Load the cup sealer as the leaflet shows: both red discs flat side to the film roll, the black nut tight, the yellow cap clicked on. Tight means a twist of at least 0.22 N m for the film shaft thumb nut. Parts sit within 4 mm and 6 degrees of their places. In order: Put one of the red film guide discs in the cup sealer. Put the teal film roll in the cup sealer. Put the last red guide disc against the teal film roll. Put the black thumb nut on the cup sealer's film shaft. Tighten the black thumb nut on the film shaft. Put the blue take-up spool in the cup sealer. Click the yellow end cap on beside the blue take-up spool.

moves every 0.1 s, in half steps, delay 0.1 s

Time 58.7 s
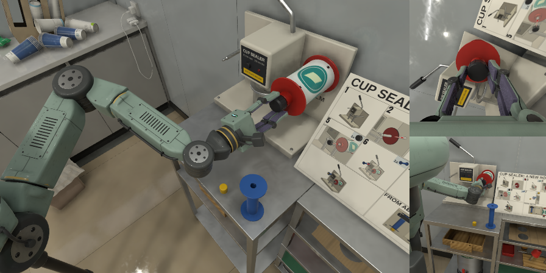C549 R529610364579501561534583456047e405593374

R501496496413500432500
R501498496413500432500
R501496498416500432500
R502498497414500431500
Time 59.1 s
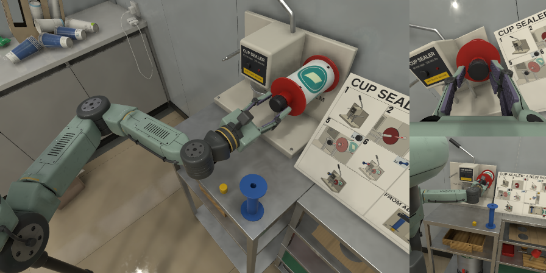C549 R529610363579501561560517422051e405621374

R501498498416500432500
R501500498413500433500
R501500498415500434500
R501500498416500432500
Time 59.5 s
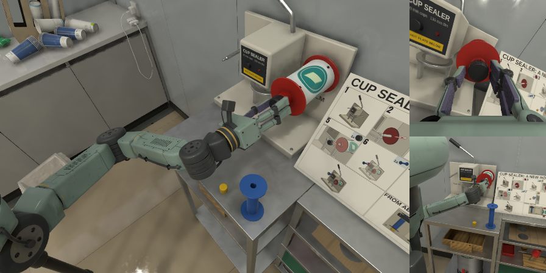C549 R529609363579501561553451431051e407641369

R501500498416498432500
R501500498416498435500
R500500500415500434500
R500500500416500432500e523564432
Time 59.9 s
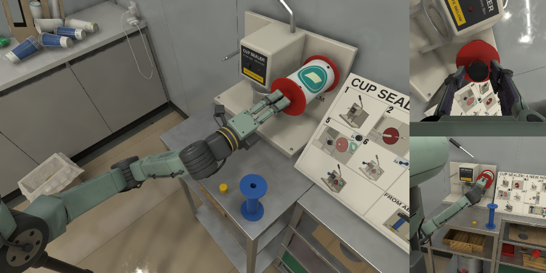C549 R529609363579501561510401489051e415666351

R498500499417500433500
R498500499416498435500
R501500498415500434500
R501500498415500434500
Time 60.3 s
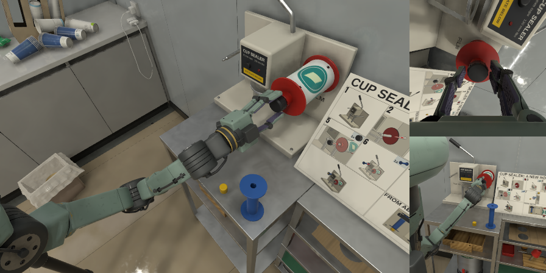C549 R529609363579501561470414540051e418673341

R500500500415498434500e518524449
R500500500416498435500
R500500500415500434500
R500500500415500434500
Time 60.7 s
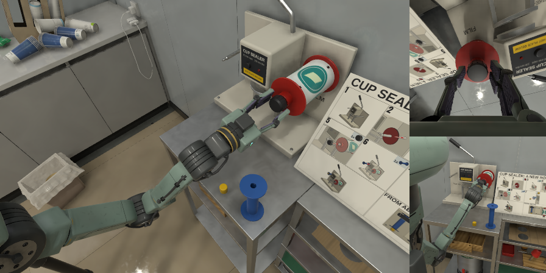C549 R529610363579501561441476577051e423679330

R500498500415498434500
R500500500416498435500e514510468
R500502500416500435500
R500500500415500434500
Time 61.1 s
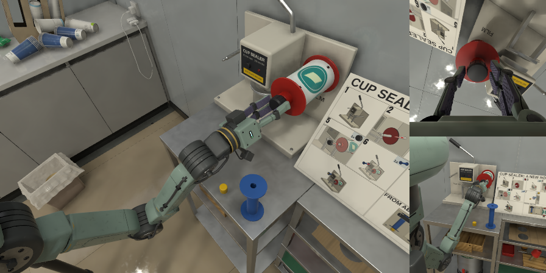C549 R529610363579500561451561563051e427682320

R500498497416500435500
R500500500415500434500
R500500500416498435500
R500500500416498435500e509502474
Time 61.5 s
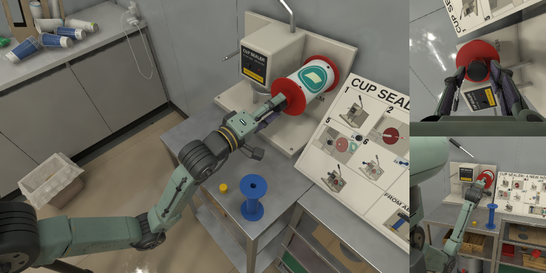C549 R529609363579500561492599510051e430683312

R500500500419500437500
R499500502452500461500
R500500500482500487500
R500500500
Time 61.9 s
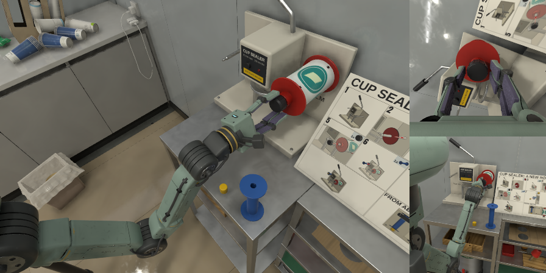C549 R529609363579500561521594473051e431684309

hold
R501500498506500505485
R500500500535500526500
R499500502567500550500
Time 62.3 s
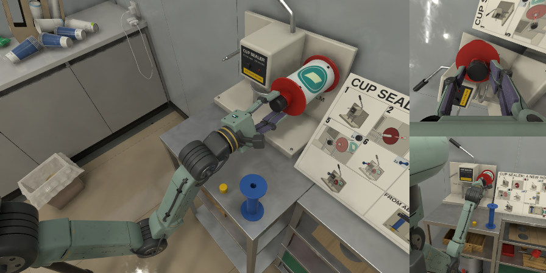C549 R529609363579500561518596477047e431683309

R499500502582500564500
R500502500585498566500
R500502500585500566500
R500502500584500565500e485494536
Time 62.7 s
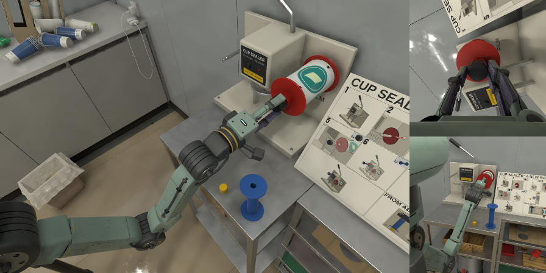C549 R529609363579500561468585542042e429683316

R500502500584500565500
R500502500585500566500
R500502500584498565500
R499502502587498567500
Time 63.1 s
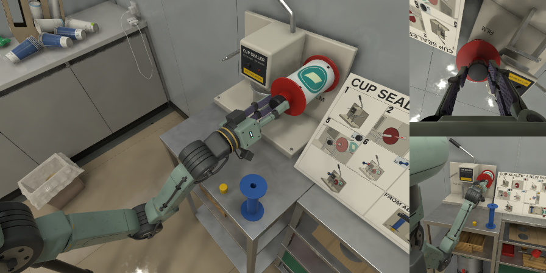C549 R529609363579500561443532575042e426682321

R499502502585500566500e482488544
R499502502585498566500
R497502500584498565500
R497502500585498566500e480476550
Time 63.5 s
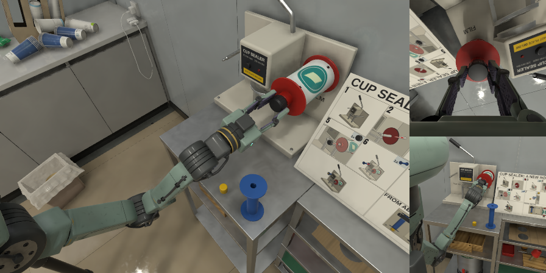C549 R529609363580499561449446567042e422678332

R497502500584498565500
R497502500585498566500
R497500500587498567500e476460562
R497500500585498566500
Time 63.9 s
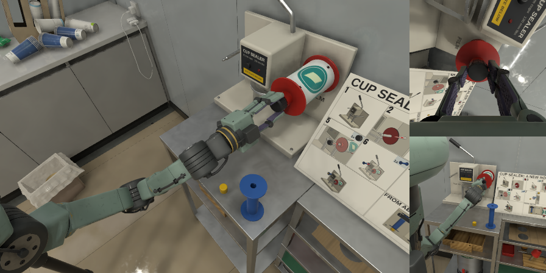C549 R529609363580500561481405524042e419674341

R497500500585498566500
R497500500587500565500e471434568
R497500500584500565500
R497500500585500566500
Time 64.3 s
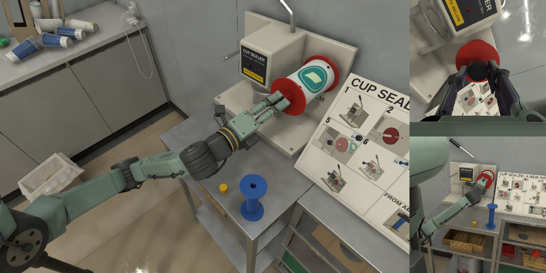C549 R529609363579500561529412463042e413662355

R498500499585500566500
R498500499585500566500
R498500499584500565500e480382550
R498500499584500565500
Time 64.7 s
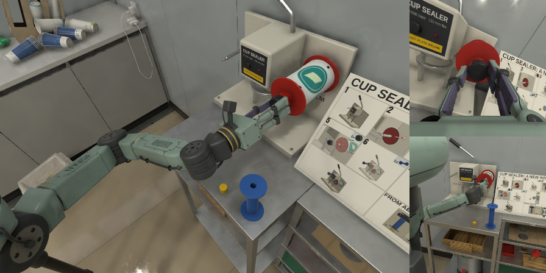C549 R529609363579500561560481422042e407636371

R498500499585500566500
R498500499587500567500
R497500498584500565500
R498502496584500565500
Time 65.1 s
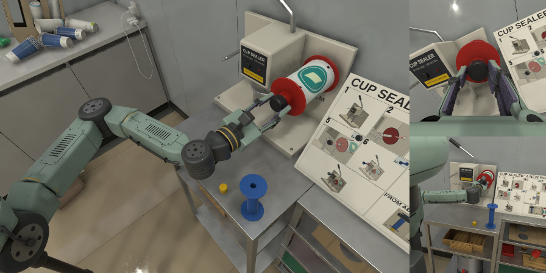C549 R529609363579500561553549431042e405615375

R498502496584500565500
R498502496579500561500
R497502498550500540500
hold
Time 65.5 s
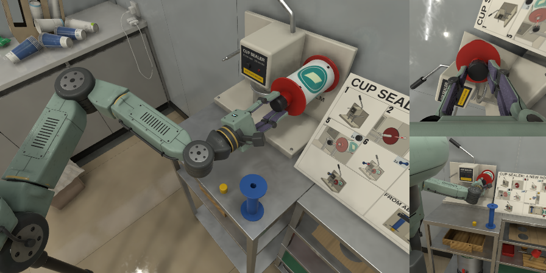C549 R529609363579500561518595476042e406585372

R497502498503498502500
hold
hold
R498502496463500472515
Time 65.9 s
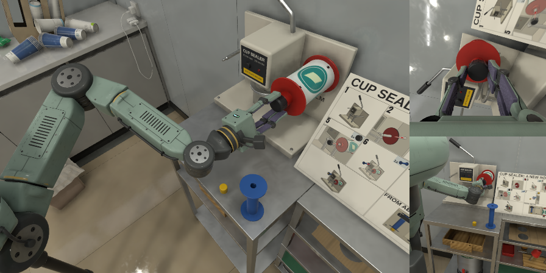C549 R529609363579500561517596478042e406585371

R498502496428500446509
R498502496415500434500
R501498498414500431500
R501498498413500433500
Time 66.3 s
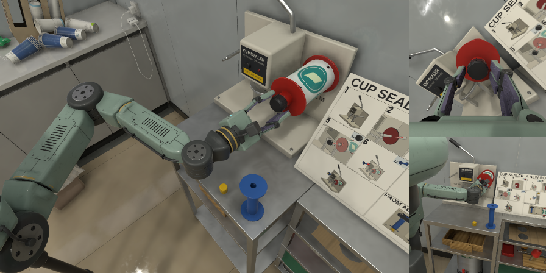C549 R529610363579500561551554433051e405609375

R501498498415500434500
R501498498414500431500
R501500498416500432500
R501500498416500432500
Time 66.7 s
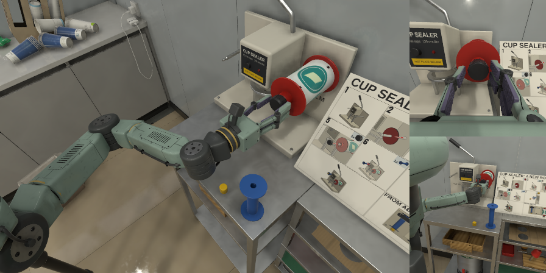C549 R529609363579501561561488421051e406629373

R500498497416500432500
R500498500416500435500
R501500498415500434500
R500500500415498434500
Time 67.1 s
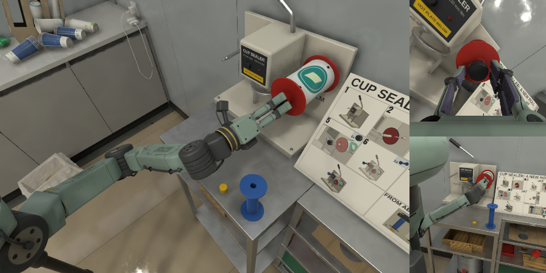C549 R529609363579501561532415459051e412658358

R500500500416498435500
R500500500417500433500e525560434
R501502498417500433500
R500500500416500435500
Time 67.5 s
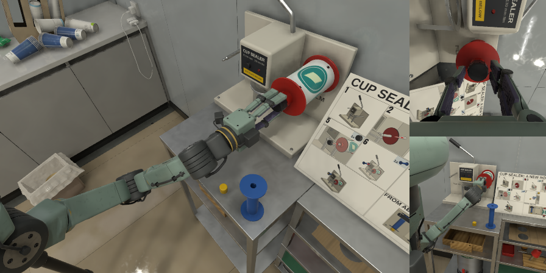C549 R529609363579500561486403519051e417672344

R501500498415500434500
R500500500416498435500e520528447
R500500500416498435500
R500500500416500435500
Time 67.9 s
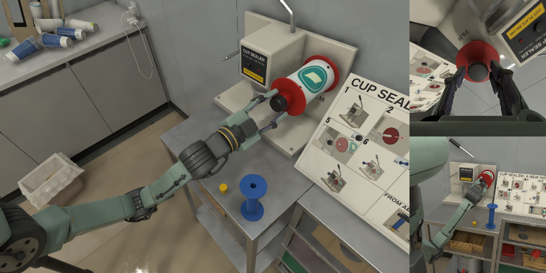C549 R529609363579500561448449568051e422678332

R500500497415500434500
R498500499416498435500
R500500500415498434500e514512465
R500500500415500434500
